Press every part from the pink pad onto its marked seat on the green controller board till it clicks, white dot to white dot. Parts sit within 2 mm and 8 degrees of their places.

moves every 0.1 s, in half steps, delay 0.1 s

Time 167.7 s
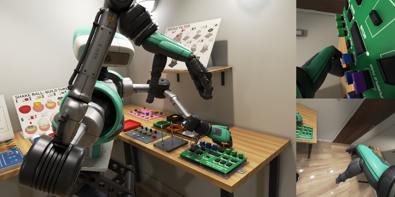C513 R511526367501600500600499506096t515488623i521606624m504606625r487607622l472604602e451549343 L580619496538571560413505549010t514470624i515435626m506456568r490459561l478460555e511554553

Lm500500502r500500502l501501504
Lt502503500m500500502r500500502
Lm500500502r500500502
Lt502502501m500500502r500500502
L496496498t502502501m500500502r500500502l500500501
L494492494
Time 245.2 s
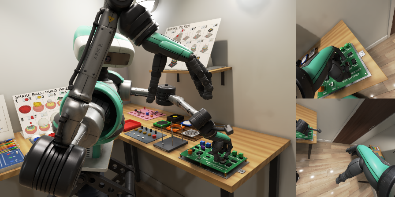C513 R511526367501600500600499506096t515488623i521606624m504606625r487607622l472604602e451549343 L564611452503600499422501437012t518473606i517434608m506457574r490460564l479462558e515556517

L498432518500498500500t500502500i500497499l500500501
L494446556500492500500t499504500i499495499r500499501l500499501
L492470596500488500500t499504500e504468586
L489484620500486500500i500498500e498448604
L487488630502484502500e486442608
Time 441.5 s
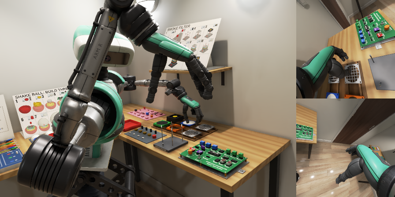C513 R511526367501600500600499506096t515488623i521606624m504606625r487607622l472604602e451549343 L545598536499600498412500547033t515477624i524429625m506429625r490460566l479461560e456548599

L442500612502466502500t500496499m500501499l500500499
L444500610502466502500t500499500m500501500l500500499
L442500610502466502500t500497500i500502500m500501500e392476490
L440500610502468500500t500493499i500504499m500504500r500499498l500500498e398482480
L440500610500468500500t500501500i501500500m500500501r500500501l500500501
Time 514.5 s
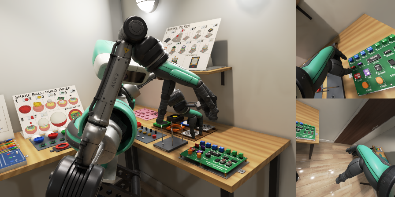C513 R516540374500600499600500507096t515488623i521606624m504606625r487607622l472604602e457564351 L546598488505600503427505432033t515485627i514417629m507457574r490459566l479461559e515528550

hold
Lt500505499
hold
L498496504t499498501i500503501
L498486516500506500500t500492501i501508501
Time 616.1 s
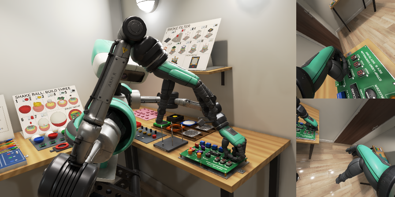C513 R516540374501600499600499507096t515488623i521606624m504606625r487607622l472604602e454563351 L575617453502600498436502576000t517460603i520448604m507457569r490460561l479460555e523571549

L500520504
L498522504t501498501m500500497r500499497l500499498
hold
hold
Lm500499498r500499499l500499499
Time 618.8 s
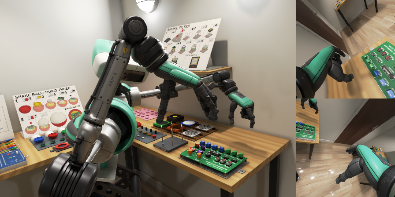C513 R516540374501600499600500507096t515488623i521606624m504606625r487607622l472604602e454563351 L591586475500600500437500578047t515496623i515411624m506457575r490459566l479461560e522559554

hold
hold
hold
hold
hold
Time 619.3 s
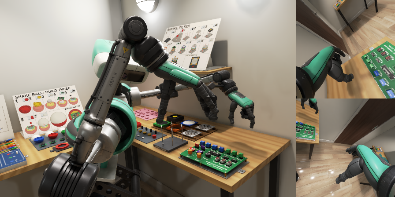C513 R516540374501600499600500507096t515488623i521606624m504606625r487607622l472604602e454563351 L591586475500600500437500578047t515496623i515411624m506457575r490459566l479461560e522559554

done
